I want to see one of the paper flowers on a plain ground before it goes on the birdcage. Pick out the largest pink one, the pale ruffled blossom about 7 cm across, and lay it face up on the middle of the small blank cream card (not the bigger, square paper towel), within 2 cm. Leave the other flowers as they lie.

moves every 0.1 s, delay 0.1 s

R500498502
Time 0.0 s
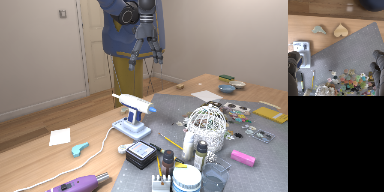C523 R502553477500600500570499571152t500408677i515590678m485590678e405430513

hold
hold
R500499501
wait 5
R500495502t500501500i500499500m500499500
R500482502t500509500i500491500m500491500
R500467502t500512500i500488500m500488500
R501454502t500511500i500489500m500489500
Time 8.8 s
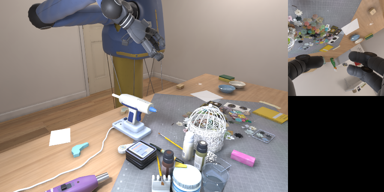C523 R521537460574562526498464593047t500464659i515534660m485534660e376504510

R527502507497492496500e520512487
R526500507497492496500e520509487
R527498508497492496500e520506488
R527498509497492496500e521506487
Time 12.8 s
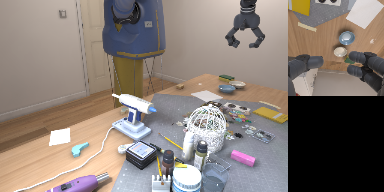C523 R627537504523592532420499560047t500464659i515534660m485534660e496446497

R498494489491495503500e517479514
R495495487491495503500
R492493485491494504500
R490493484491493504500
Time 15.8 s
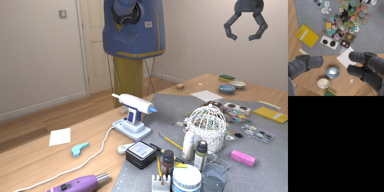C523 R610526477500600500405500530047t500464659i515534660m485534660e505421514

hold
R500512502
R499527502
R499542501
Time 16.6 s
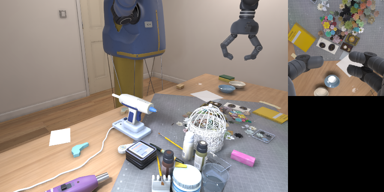C523 R609554477500600501405500530047t500464659i515534660m485534660e506436505

R498557502
R499557502e505544483
R499555501e504548483
R499555501e505545486
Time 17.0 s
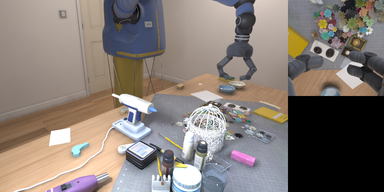C523 R609578477500600501405500530047t500464659i515534660m485534660e507454498

R498552501
R499543502499500500500
R499532502
R500516502
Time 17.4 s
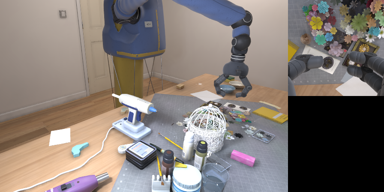C523 R608598477499600500405499530047t500464659i515534660m485534660e510466495

R499504501
hold
hold
R500509501e501516497
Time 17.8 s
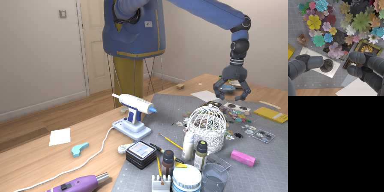C523 R608599477500600500405500530047t500464659i515534660m485534660e509467495

R500519501e500529494
R499524501
R501519500
R500515502
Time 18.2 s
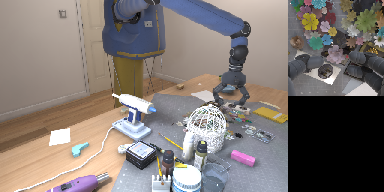C523 R608607477500600500405500530047t500464659i515534660m485534660e509474493

R500512502
R500508501
R500505501
hold
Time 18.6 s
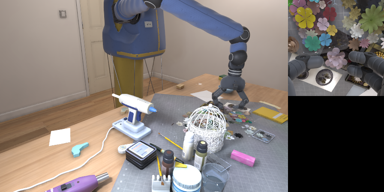C523 R608612477500600500405500530047t500464659i515534660m485533660e510478493

hold
hold
Rm500501501
hold
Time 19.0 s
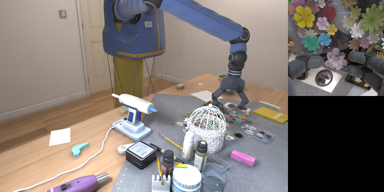C523 R608612477500600500405500530047t500464659i515534660m485533660e511478493

hold
hold
hold
Rm500502501
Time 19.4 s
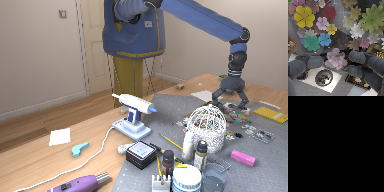C523 R608612477500600500405500530047t500464658i515534660m485533660e511478493

hold
hold
hold
Rm500502502
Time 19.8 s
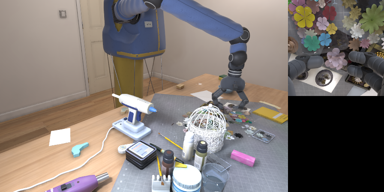C523 R608612477500600500405500530047t500464658i515534660m485534660e511478493

hold
Rt500504500i500495500m500496501
R500501501m500495500
Ri500495500m500495500
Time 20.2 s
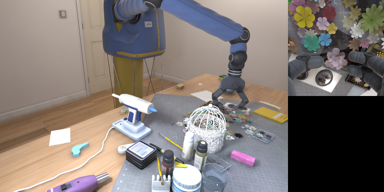C523 R608613477500600500405500530042t500467659i515531660m485531660e511478493

Rt500506500i500495500m500495500
Ri500495500m500495500
Ri500495500m500495500
Rt500499500i500499500m500501500
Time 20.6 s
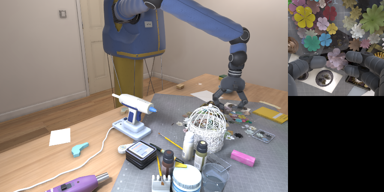C523 R608612477500600500405500530034t500470659i515527660m485526660e511478493

Rt500500499i500499499m500500499
Rt500501499i500499499m500499499
hold
Rt500503500i500498500m500498500
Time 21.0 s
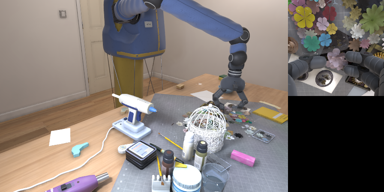C523 R608613477500600500405500530034t500470658i515527659m485526659e511478493

Rm500498500
hold
Rm500498500
hold
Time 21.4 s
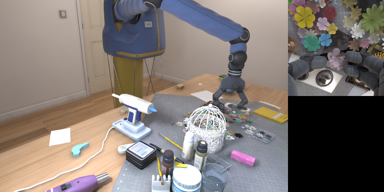C523 R608612477500600500405500530032t500471658i515526659m485526659e511478493

hold
hold
hold
hold
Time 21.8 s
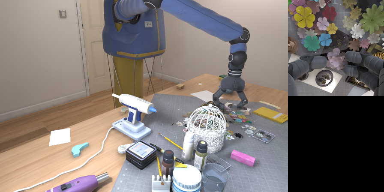C523 R608612477500600500405500530032t500472658i515526659m485525659e511478493

Rt500502500i500497500m500498500
hold
hold
hold
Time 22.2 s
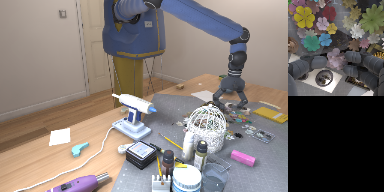C523 R608612477500600500405500530031t500472658i515525660m485525659e511478493

hold
hold
hold
hold
hold
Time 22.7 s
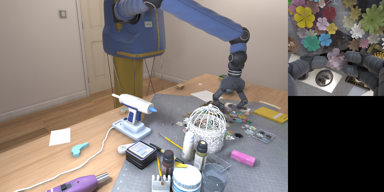C523 R608612477500600500405500530031t500472658i515525660m485525659e511478493

hold
hold
hold
hold
hold
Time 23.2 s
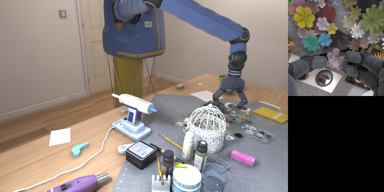C523 R608612477500600500405500530031t500472658i515525660m485525659e511478493

hold
hold
hold
hold
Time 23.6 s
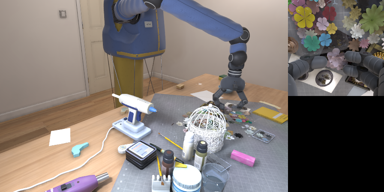C523 R608612477500600500405500530031t500472658i515525660m485525659e511478493

hold
hold
hold
hold
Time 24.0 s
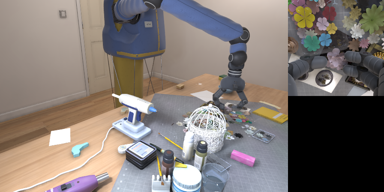C523 R608612477500600500405500530031t500472658i515525660m485525659e511478493

hold
hold
hold
R500496502e502500500
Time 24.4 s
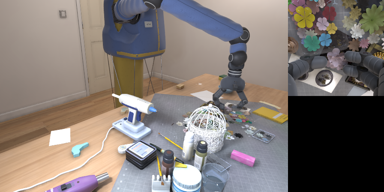C523 R608612477500600500405500530031t500472658i515525660m485525659e511478493

R500488502e502492500
R500479501e502483500
R499472501t500503499i500497499m500497500e501478500
R499469502e501476500
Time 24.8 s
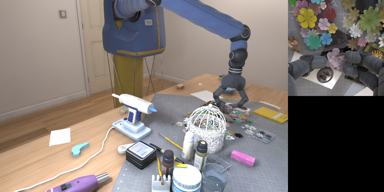C523 R608607477500600500405500530031t500472659i515525660m485525660e510471493

R500471502e502478501
R500476501e503482501
R500484501e503487500
R500491501e504495500
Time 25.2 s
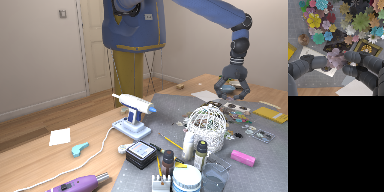C523 R608596477500600500405500530030t500472659i515525660m485524660e510462493

Re502501500
hold
R500498501
hold
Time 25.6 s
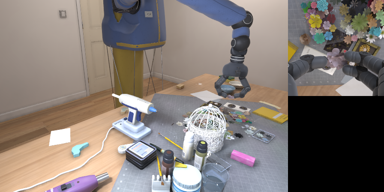C523 R608596477500600500405500530030t500472659i515525660m485524660e510461493

hold
R487498502500508500500
R472498503500516500500
R457499504500520500500
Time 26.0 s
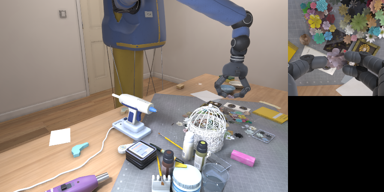C523 R607595477500600500406500534030t500472659i515525660m485524660e508461492

R450499505500520500500e453504486
R446499505500520500500e448503487
R444498505500520500500e447503489
R443499506500520500500e445505491
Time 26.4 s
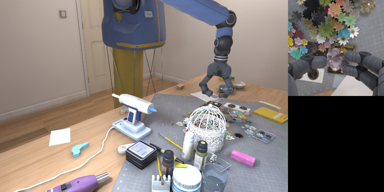C523 R584596479500600500422501562030t500472659i515525660m485524660e482462485

R443499505501520500500e444507493
R443499505501520501500e447506496
R443499505501520501500
R443499506500519501500
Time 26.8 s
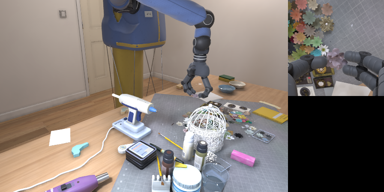C523 R560596480501600500443501582030t500472659i515525660m485524660e458464483

R443499505500519501500
R443499505500520500500
R443499506501520500500e444507508
R443499506501520501500e444505511
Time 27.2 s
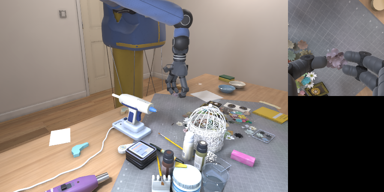C523 R536596482501600499469501595030t500472659i515525660m485524660e433467485

R444499505500520501500e446507513
R443500505500520501500
R443498505500520500500
R443500505501519501500
